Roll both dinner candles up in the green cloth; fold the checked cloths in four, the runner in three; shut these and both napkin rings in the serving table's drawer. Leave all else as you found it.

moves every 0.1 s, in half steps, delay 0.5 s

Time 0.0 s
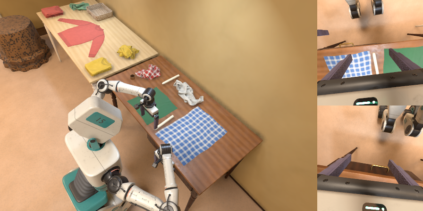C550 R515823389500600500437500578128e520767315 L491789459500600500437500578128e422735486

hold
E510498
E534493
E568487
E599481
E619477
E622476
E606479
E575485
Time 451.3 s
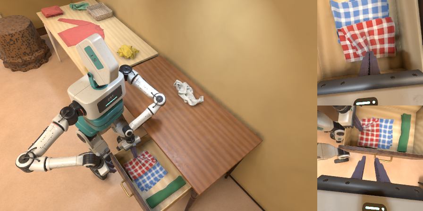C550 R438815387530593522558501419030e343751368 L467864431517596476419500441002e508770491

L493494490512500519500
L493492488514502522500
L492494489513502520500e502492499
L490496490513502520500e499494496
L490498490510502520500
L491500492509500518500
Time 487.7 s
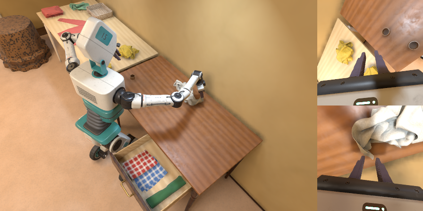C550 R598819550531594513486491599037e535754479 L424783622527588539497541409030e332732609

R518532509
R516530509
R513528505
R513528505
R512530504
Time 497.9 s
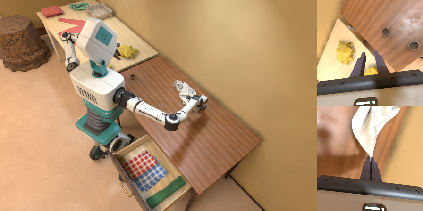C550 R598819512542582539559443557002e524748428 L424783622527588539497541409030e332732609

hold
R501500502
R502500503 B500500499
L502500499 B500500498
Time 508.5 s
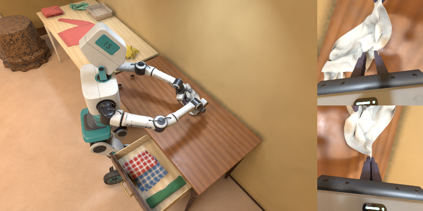C550 R597819508543581540564441550002e508762436 L566827532537593508467521408027e473756556

L498510499
L500504500
hold
hold
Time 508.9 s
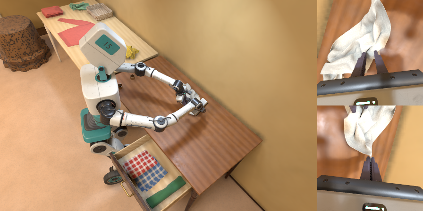C550 R597819508543581540564441550002e508762436 L566830532537592509465523409027e473757555

hold
hold
hold
hold
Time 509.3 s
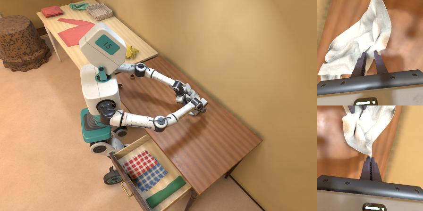C550 R597819508543581540564441550002e508762436 L566832532537592509466523409027e473759554

L500502500
hold
L502502501
L502502501
hold
L499502497
L495504494
L491504489
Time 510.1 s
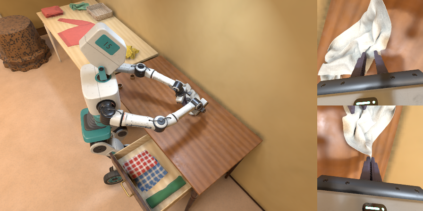C550 R597819508543581540564441550002e508762436 L566832532537592509466523409027e473759554

L488504484
L487506481
L485508481
L486510483
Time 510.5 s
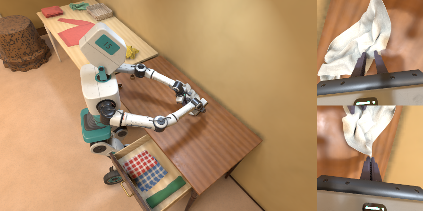C550 R597819508543581540564441550002e508762436 L566833531537592509466523409027e473759553

L488510486499500502500
L487512488492502504500
L489512488487504507500
L490512491485504508500
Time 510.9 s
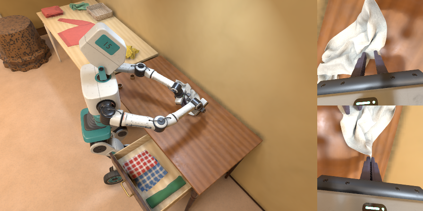C550 R597819508543581540564441550002e508762436 L564833528538592509466523409027e473759555

L490512491483502507500
L492512493481504509500
L494512494481504509500
L497510497488502505500
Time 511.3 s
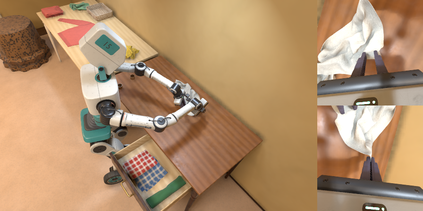C550 R597819508543581540564441550002e508762436 L562833525536593504464518408027e473759558

hold
L496508499
L496508499499500502500
hold
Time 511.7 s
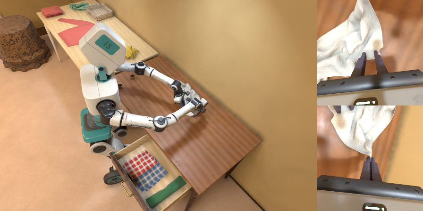C550 R597819508543581540564441550002e508762436 L561834524532594492462505408027e472760561

L500500500500500500500
L500498500
L498498499499500502500
L495498494
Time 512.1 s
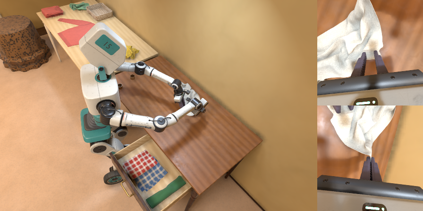C550 R597819508543581540564441550002e508762436 L561834524531594489461502408027e472761562

L492498491499500504500
L491498489
L492500491499502504500
L495504494
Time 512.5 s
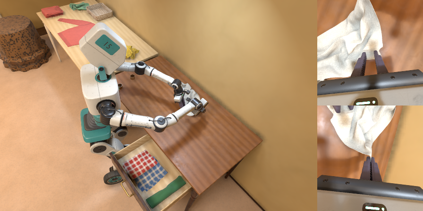C550 R597819508543581540564441550002e508762436 L561834524531594489461502408027e472760562

L499506497
hold
L500502500
hold
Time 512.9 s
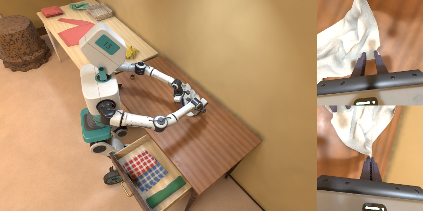C550 R597819508543581540564441550002e508762436 L559833522529595488461500408027e472760562

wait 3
L502504501
hold
L500506500
hold
hold
L500508500500498500493
